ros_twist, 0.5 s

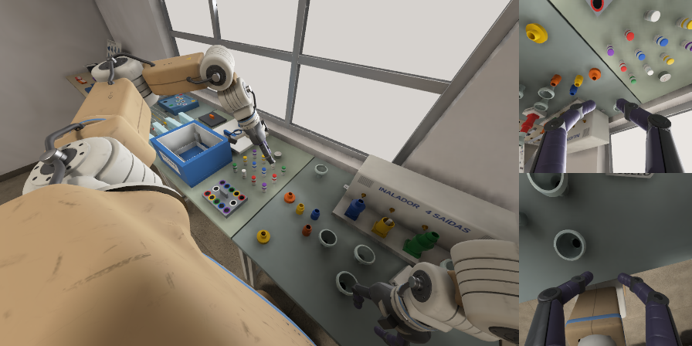R 282 -73 102, 0 0 -100, -22 -98 1, 36, tips 0 -27 146, 0 26 147. L 410 383 222, 36 -22 -91, 52 85 0, 30, tips 0 24 146, 0 -23 146. Base. Head 48 45. Camera 72 65 611, 47 51 -72, 74 -67 0

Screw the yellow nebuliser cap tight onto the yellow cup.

right_twist: {linear: {x: 0.000, y: -0.002, z: 0.000}, angular: {x: 0.00, y: 0.00, z: 0.00}}
right_gripper: {position: 0.037}
right_thumb: {thumb_x: 0.000, thumb_y: 0.000, thumb_z: 0.000}
right_index: {index_x: 0.000, index_y: 0.000, index_z: 0.000}
left_twist: {linear: {x: 0.000, y: -0.002, z: 0.001}, angular: {x: 0.00, y: 0.00, z: 0.00}}
left_gripper: {position: 0.030}
left_thumb: {thumb_x: 0.000, thumb_y: 0.000, thumb_z: 0.000}
left_index: {index_x: 0.000, index_y: 0.000, index_z: 0.000}
cmd_vel: {linear: {x: -0.022, y: 0.031}, angular: {z: 0.216}}
head: {pan: 0.00, tilt: 0.00}
